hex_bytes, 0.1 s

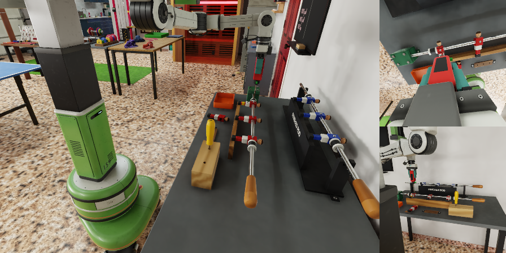R 346 277 1047, 0 100 0, -30 0 -96, 46. Base. Camera 1366, 0 50 86, 100 0 0

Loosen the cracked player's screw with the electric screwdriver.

7E48F37F48008008B39C9800800800
